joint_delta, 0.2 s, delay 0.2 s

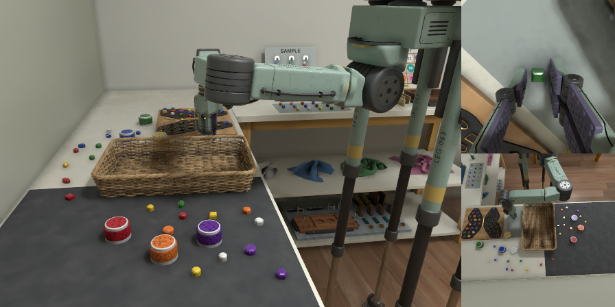R joints -3 97 91 113 84 86 125, 499 -367 23, 0 0 -100, 81 58 0, 26. Torso joints 610. Base. Camera 868 635 437, -37 -84 -40, -92 40 0

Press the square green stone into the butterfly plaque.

R500500500500501500500474
